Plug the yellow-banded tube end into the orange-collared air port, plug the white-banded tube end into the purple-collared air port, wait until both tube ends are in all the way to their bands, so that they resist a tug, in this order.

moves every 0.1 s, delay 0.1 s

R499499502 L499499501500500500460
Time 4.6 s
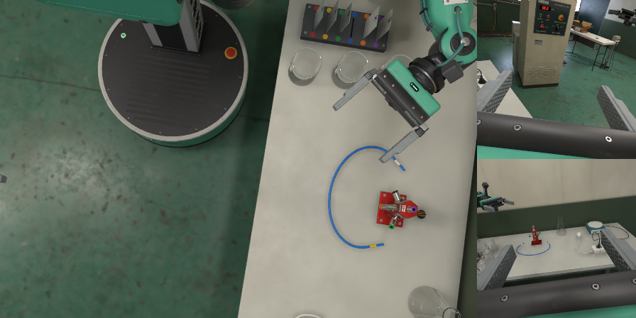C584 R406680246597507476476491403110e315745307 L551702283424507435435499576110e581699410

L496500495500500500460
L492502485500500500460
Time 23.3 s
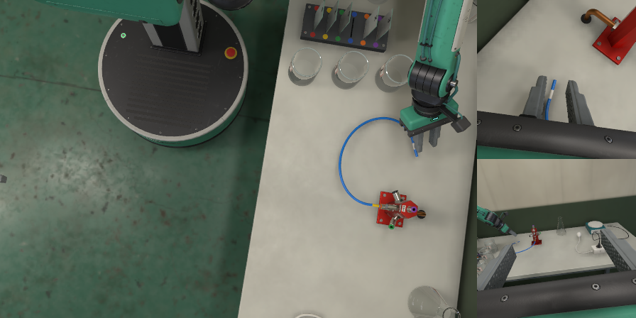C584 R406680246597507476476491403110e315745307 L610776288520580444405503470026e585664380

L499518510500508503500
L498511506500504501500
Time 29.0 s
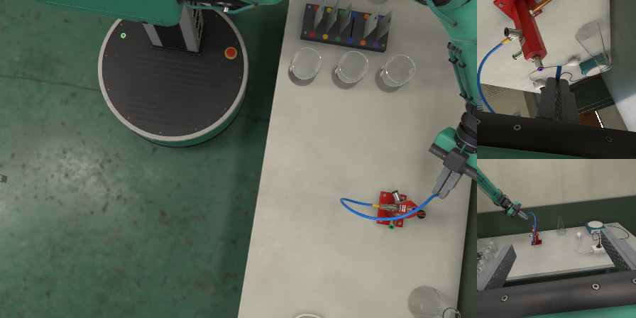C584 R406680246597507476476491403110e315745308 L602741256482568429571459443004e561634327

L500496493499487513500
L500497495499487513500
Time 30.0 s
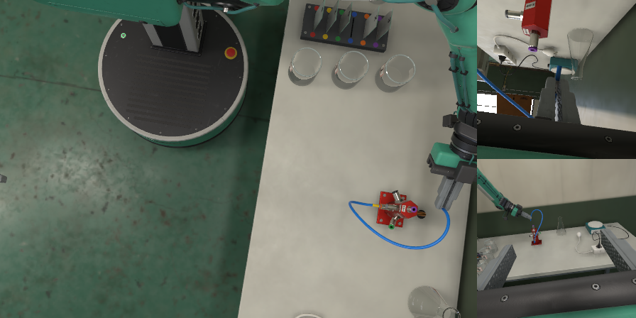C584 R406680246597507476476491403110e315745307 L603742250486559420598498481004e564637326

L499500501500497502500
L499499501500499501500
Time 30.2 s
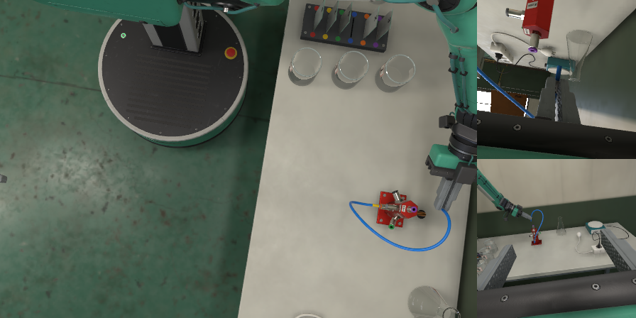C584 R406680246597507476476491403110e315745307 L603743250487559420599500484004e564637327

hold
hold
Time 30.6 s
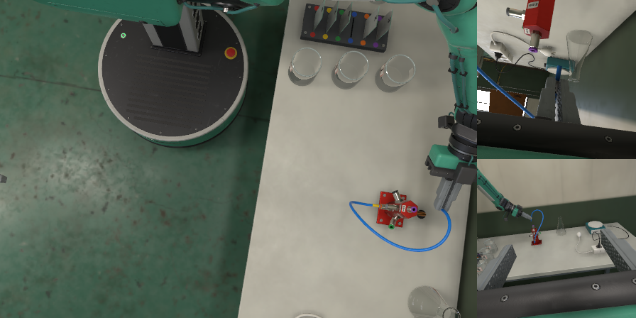C584 R406680246597507476476491403110e315745307 L603743250488557419599500485004e565637328

L488501501493492500500e508502515
L485501500491490500500e511505517
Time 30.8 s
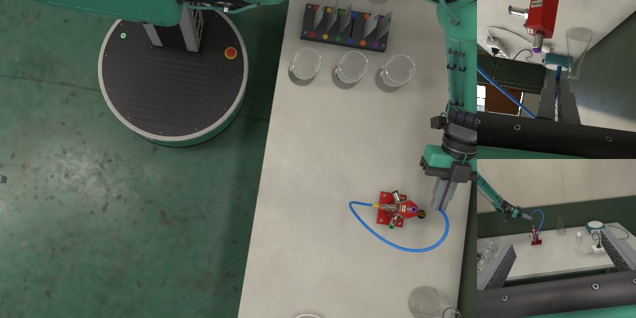C584 R406680246597507476476491403110e315745307 L600743250493553415600499491004e567637331

L484502499490490501500e513508517
L484503500490490501500
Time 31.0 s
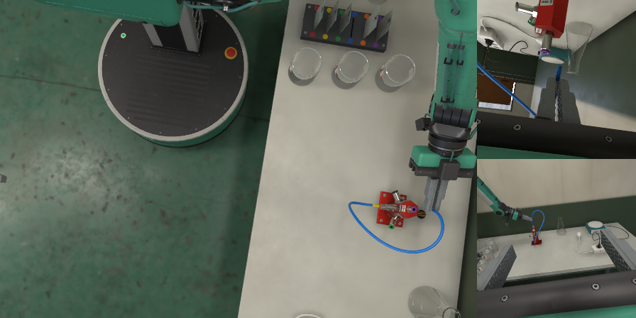C584 R406680246597507476476491403110e315745308 L597744249500546411600499499004e569639335

L487502500492492500500
L490502501494494500500
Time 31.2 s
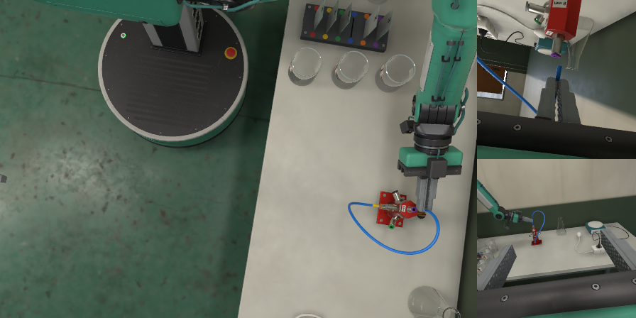C584 R406680246597507476476491403110e315745307 L595745249506540409600500506004e571641337

L495503501496496500500
L497504501
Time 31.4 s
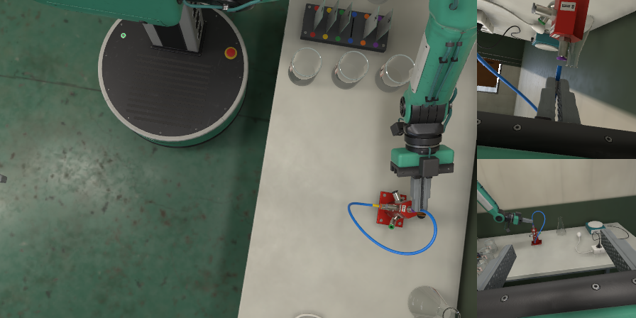C584 R406680246597507476476491403110e315745307 L593746249509537408600500509004e572642337

L499502501
hold
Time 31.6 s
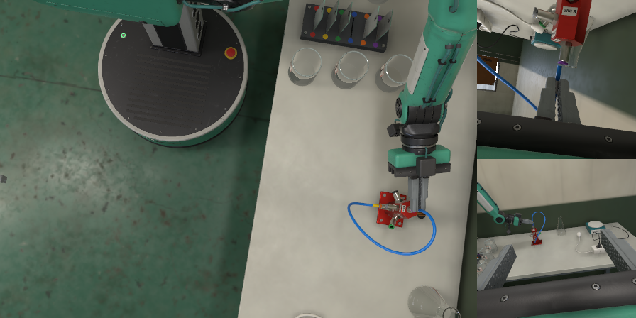C584 R406680246597507476476491403110e315745307 L593747249509537408600500510004e573643336

hold
hold
L501498502
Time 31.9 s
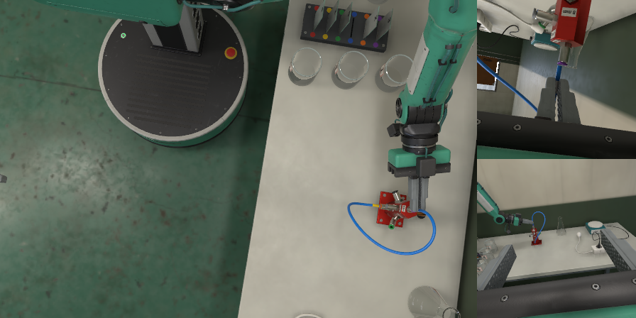C584 R406680246597507476476491403110e315745307 L593747249509537408600500510004e573643336

L502498502
hold
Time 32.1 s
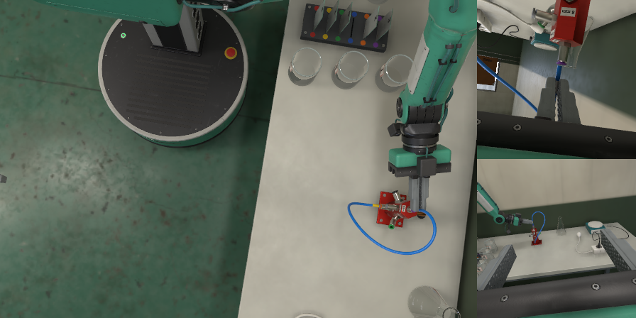C584 R406680246597507476476491403110e315745307 L594747249509537408600500510004e573643337

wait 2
L499499501
L500500501500499500500
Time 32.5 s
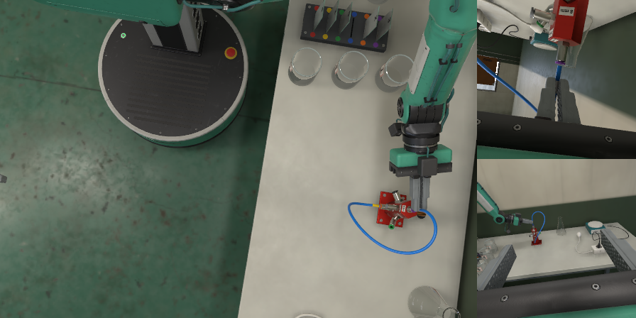C584 R406680246597507476476491403110e315745307 L594747249509537408600500510004e573643337

hold
L499500502
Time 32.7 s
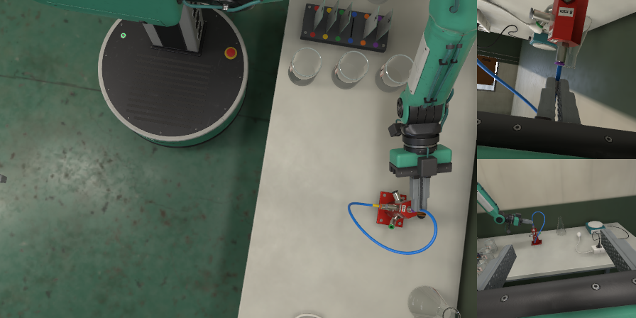C584 R406680246597507476476491403110e315745307 L594747249510537408599500510004e573643336

L499501502
L499501501
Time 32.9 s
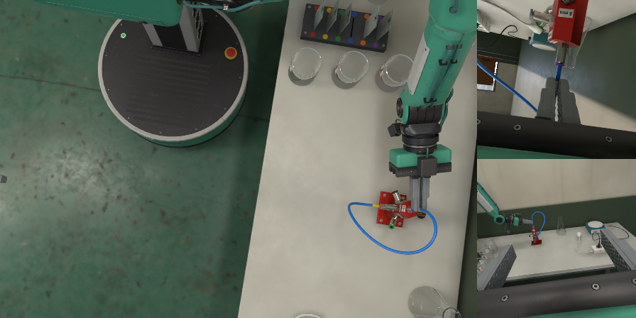C584 R406680246597507476476491403110e315745307 L594747249510537408599500510004e573643336

L499502501
L499502501
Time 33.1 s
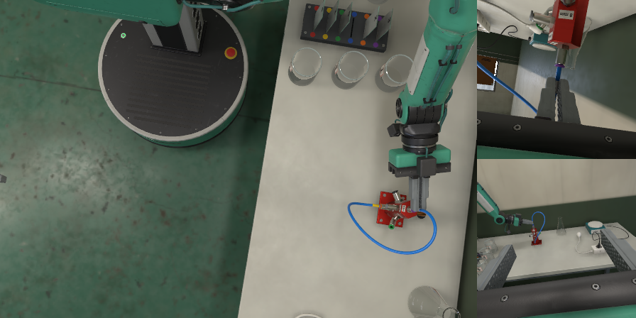C584 R406680246597507476476491403110e315745307 L594748249510537408599500510004e574644336

hold
L499500502
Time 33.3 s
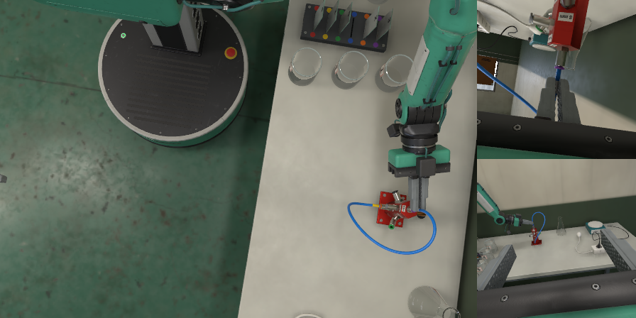C584 R406680246597507476476491403110e315745307 L594748249510537408599500510005e574644336

hold
L499500501501500500500
hold
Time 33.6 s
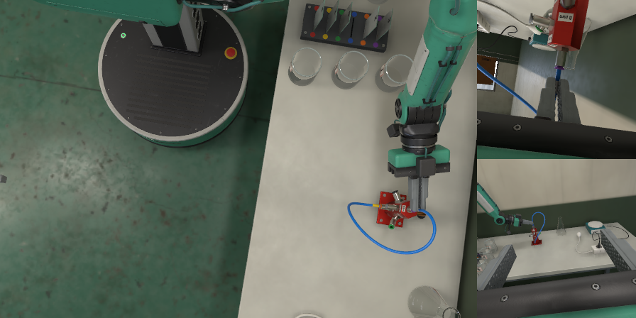C584 R406680246597507476476491403110e315745307 L594748249510537408599500510005e574644336

hold
L499502502
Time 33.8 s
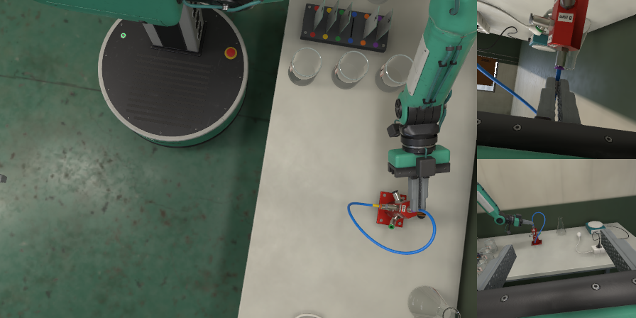C584 R406680246597507476476491403110e315745307 L594748249510537408599500510005e574644336

L499505502
L499507502
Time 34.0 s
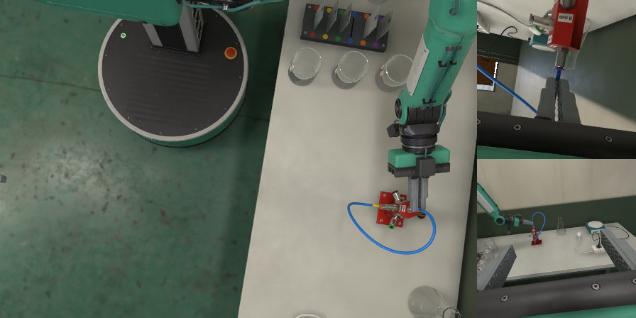C584 R406680246597507476476491403110e315745307 L594749249510537408599500510005e574645336

L499507501
hold
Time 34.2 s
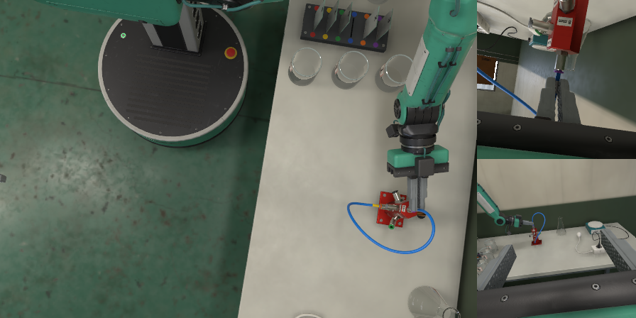C584 R406680246597507476476491403110e315745307 L594750249510536407599499510005e575646336

L500504501
hold
hold
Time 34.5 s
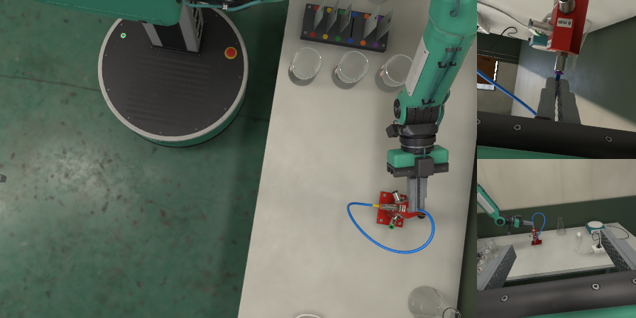C584 R406680246597507476476491403110e315745307 L594750249510536407599499510005e575646336

L500502501501500500514
L500500501501500500509
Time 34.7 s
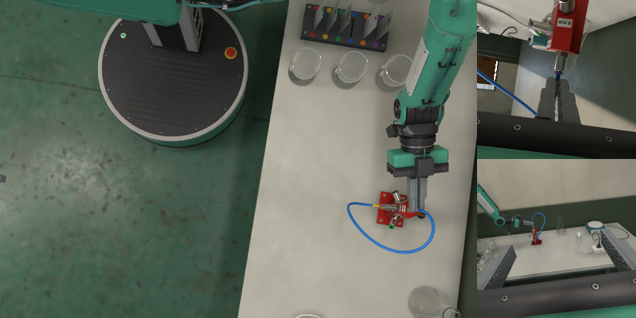C584 R406680246597507476476491403110e315745307 L594750249510537407599499510013e575646336

hold
L499496501
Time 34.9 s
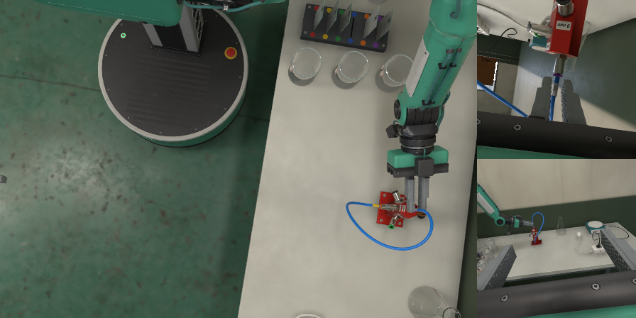C584 R406680246597507476476491403110e315745307 L594750249510537408599500510014e575646336

L498492499
L499488497
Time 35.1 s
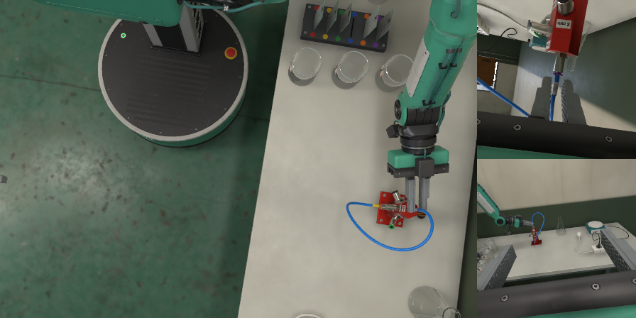C584 R406680246597507476476491403110e315745307 L594749249510537408599500510014e574645336

L500491498
hold
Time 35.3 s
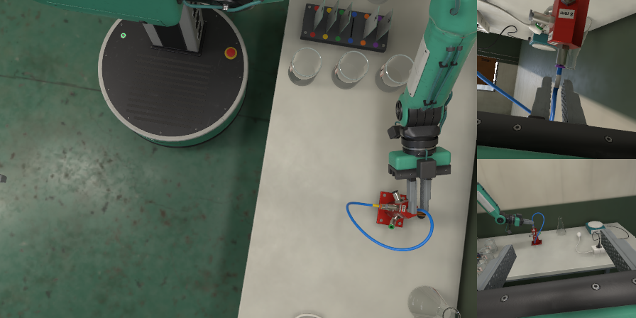C584 R406680246597507476476491403110e315745307 L594747248510537408599499510014e574644336

hold
L499499501500500500486
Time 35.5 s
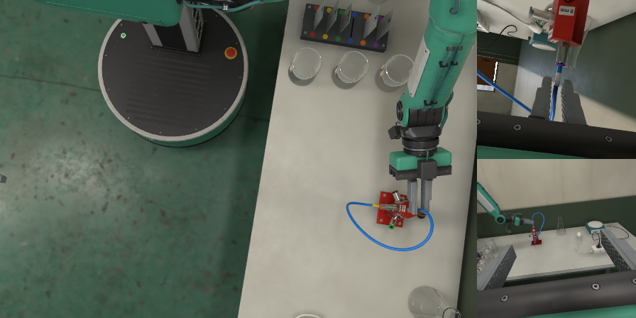C584 R406680246597507476476491403110e315745307 L594747248510537408599499510014e574644336

hold
hold
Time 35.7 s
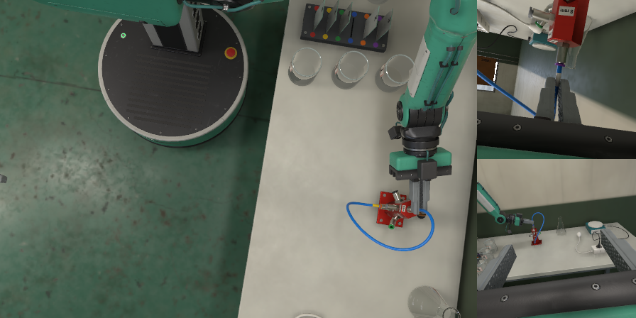C584 R406680246597507476476491403110e315745307 L594747248510537408599499510005e574644336

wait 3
L499501502
L499504502
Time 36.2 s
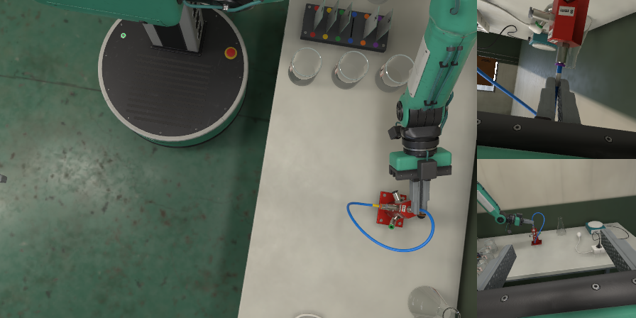C584 R406680246597507476476491403110e315745307 L594747248510537408599499510005e574644336

L499506501
L499509501
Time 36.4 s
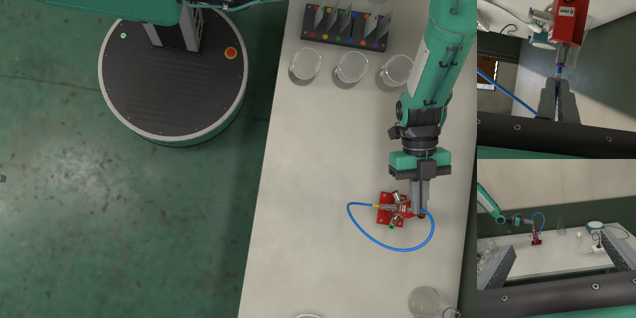C584 R406680246597507476476491403110e315745307 L594747248510536407599499510005e574645336

L500511501
L500512501
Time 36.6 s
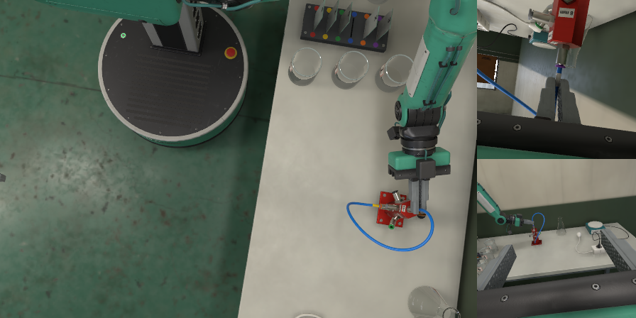C584 R406680246597507476476491403110e315745307 L594748248510535407599499510005e575646336

L500514502
L500515502
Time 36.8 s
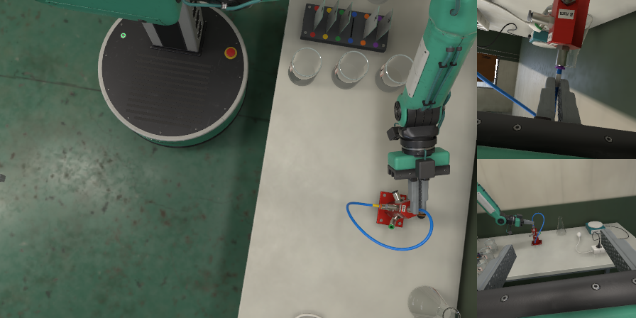C584 R406680246597507476476491403110e315745307 L594748248510534407599499510005e576646336

L500516502
L500514501
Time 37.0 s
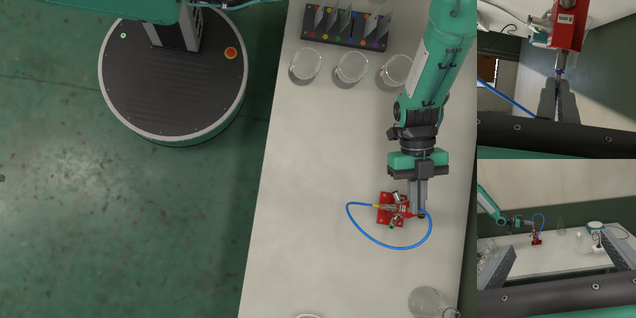C584 R406680246597507476476491403110e315745307 L594749248510534407599499510005e576647336

L500515502
L500516502
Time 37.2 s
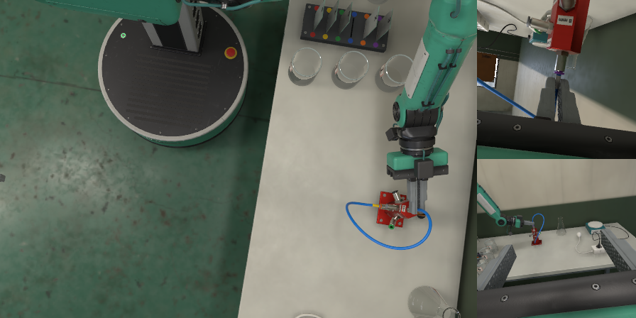C584 R405680247597507476476491403110e315745307 L594750248510534406599498510005e577648336

hold
hold
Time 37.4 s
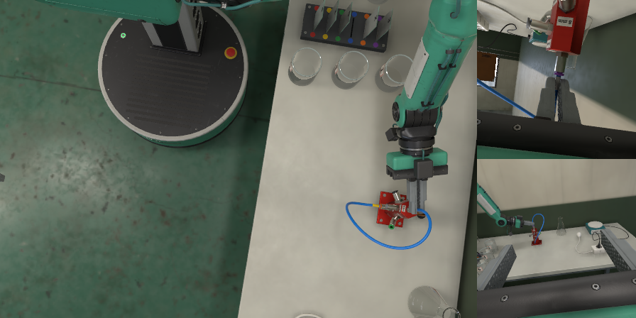C584 R405680246597507476476491403110e315745307 L594750248510534406599498510005e577648336

hold
L500511502
L500507502e496497495
L500503502
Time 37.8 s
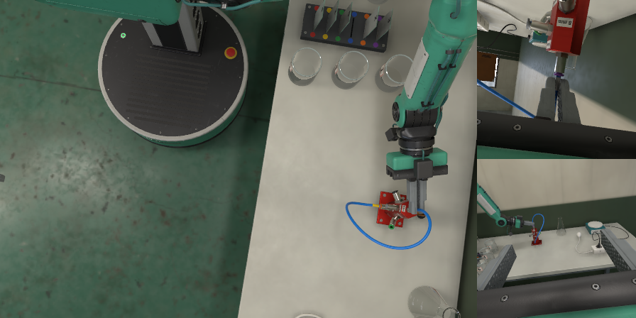C584 R406680246597507476476491403110e315745307 L594750248510534407599499510005e576647335

L499499502
L499496502
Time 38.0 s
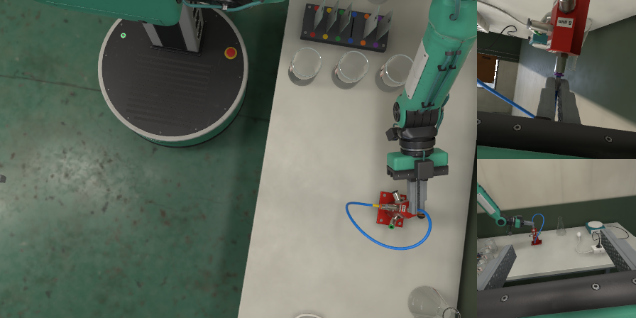C584 R406681246597507476476491403110e315745307 L594750248510536407599499510005e575646335

L499494501
L499493501
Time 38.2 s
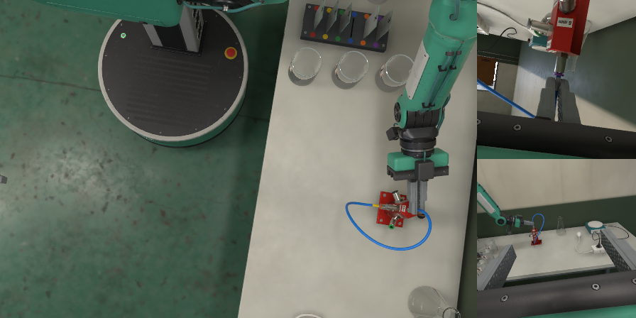C584 R407680246597507476476491403110e315745307 L594750248510538408599500510005e574645335

hold
hold
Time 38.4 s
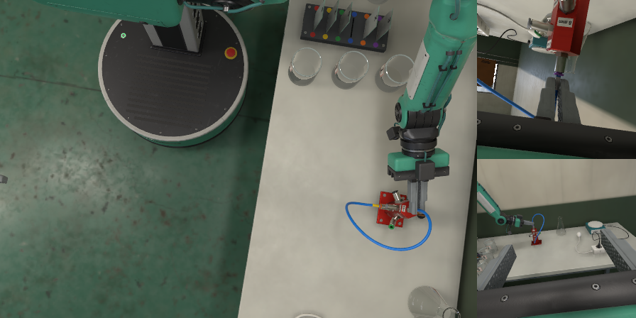C584 R406680246597507476476491403110e315745307 L594750248510539408599500510005e574645335

hold
L499494502499500500521
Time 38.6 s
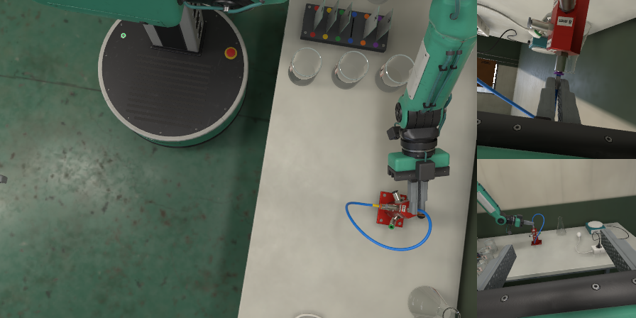C584 R406680246597507476476491403110e315745307 L594750248510539408599500510005e574645335

hold
hold
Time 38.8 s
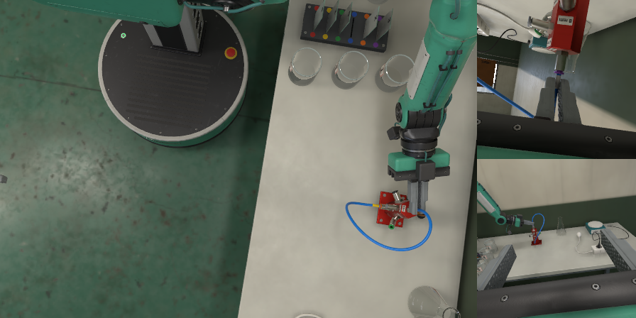C584 R406680246597507476476491403110e315745307 L594748248510538408599499510025e574644336

hold
L500501502
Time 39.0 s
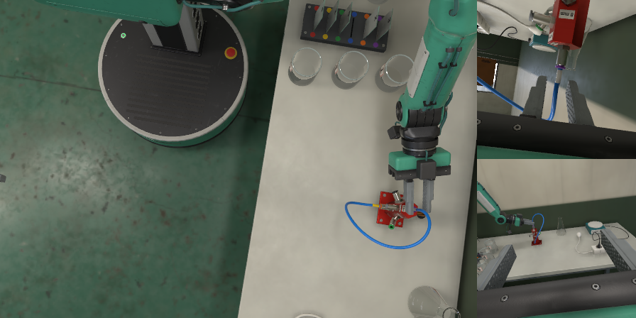C584 R406680246597507476476491403110e315745307 L594748248510538408599500510026e574644336

L499496508
L498491516
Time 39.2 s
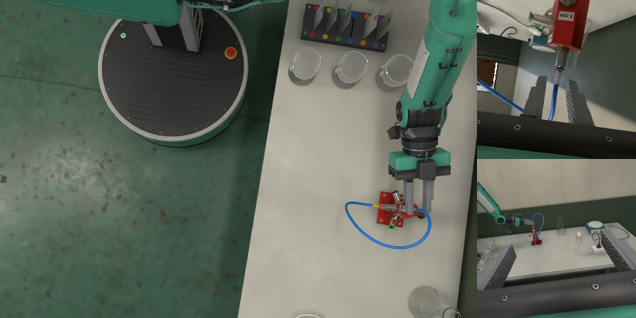C584 R406680246597507476476491403110e315745307 L594748248510538408599500510026e573643336

L497486522
L497483524
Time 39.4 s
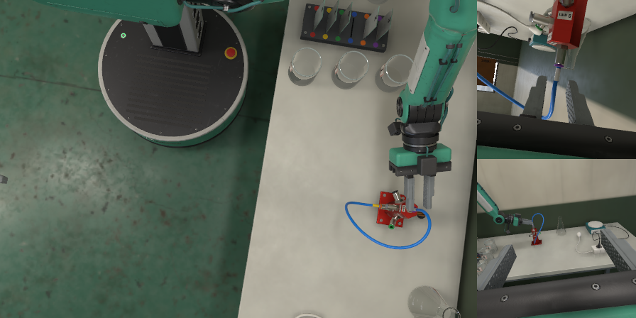C584 R406680246597507476476491403110e315745307 L594746252510538408599500510026e571640339

L496480527
L496477530e482478513
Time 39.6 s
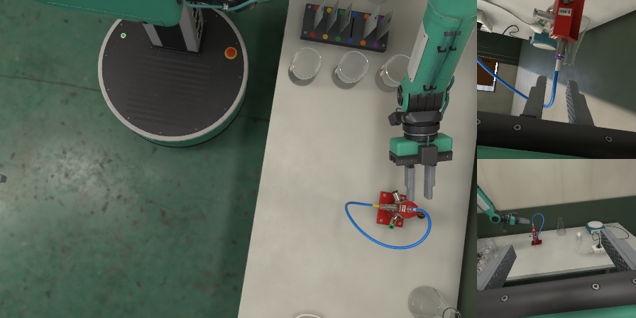C584 R406680246597507476476491403110e315745307 L593742258510538408599500510026e568636342

L497478529e482479512
L497481525
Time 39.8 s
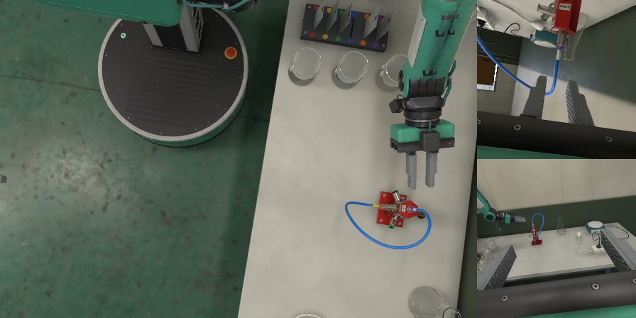C584 R406680246597507476476491403110e315745307 L593737264510538408599500510026e564631345

L498486518
L499490512
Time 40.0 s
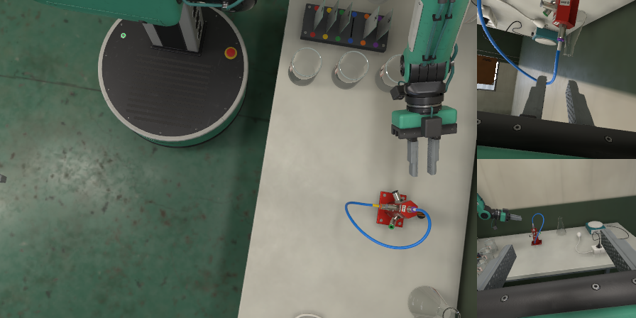C584 R406680246597507476476491403110e315745307 L592734269510538408599500510026e561628348

L499495506
L499498502
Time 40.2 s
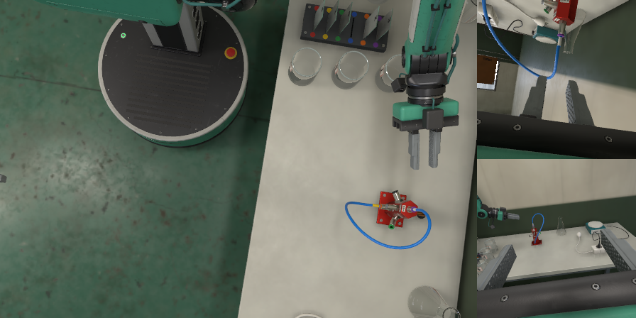C584 R406680246597507476476491403110e315745307 L592732271510538408599500510026e560627349

hold
hold
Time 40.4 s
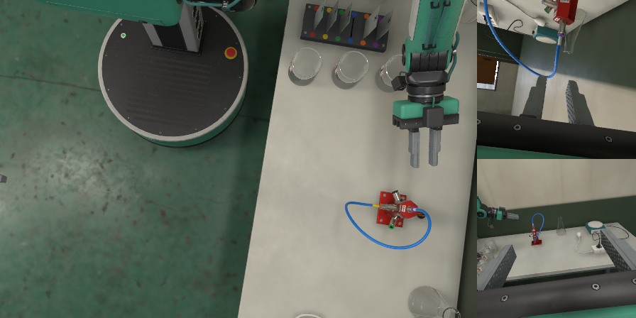C584 R406680246597507476476491403110e315745307 L592732271510538408599500510026e560627349

hold
hold
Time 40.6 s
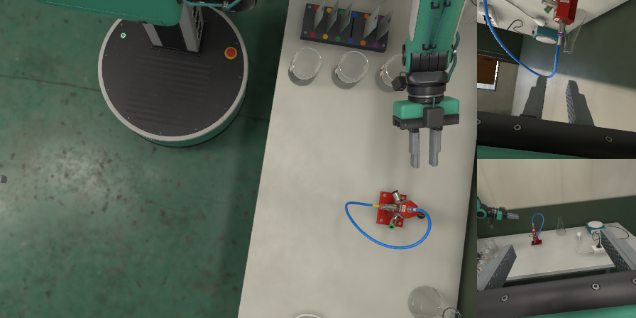C584 R406680246597507476476491403110e315745307 L592732271510538408599500510026e560627349

hold
hold
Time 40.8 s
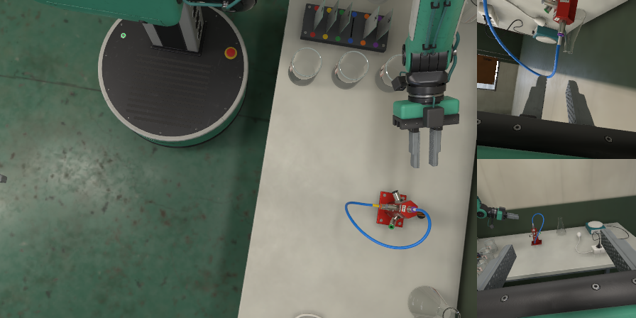C584 R406680246597507476476491403110e315745307 L592732271510538408599500510026e560627349

hold
hold
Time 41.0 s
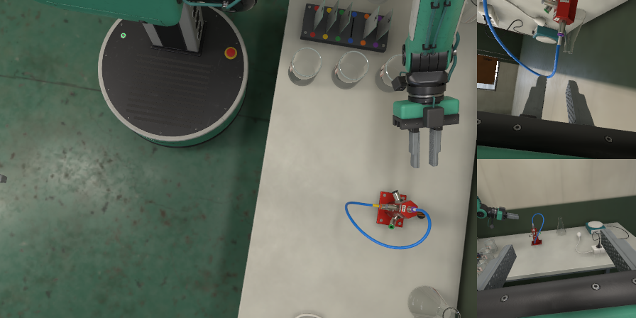C584 R406680246597507476476491403110e315745307 L592732271510538408599500510026e560627349

hold
hold
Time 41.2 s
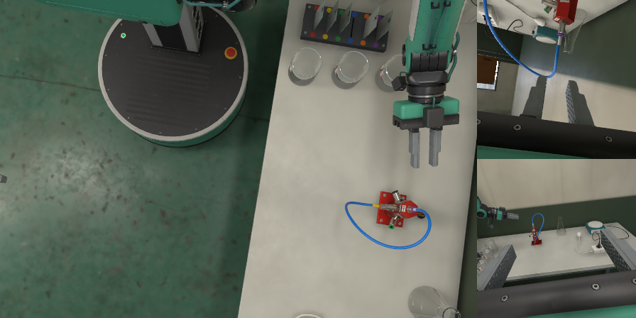C584 R406680246597507476476491403110e315745307 L592732271510538408599500510026e560627349

hold
hold
